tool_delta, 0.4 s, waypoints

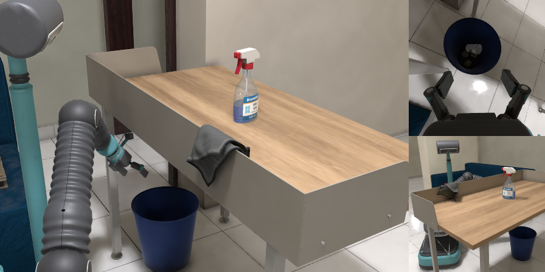R -250 865 1653, 47 80 37, 81 -23 -54, 96. Camera 1322, 0 39 92, 100 -1 0

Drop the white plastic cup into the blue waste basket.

R500501493499499501500
